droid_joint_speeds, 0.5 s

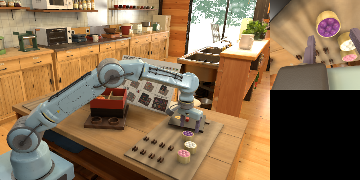R joints 46 49 2 58 -26 86 -59, 524 -459 76, 0 0 -100, -18 -98 0, 61. Torso joints 402. Base. Camera -310 -752 563, 78 52 -36, 56 -83 2

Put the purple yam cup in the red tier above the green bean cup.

[0.01, 0.06, 0.01, 0.09, 0.06, -0.19, 0.07, 0.15, 0.000, 0.000, 0.000, 0.000]
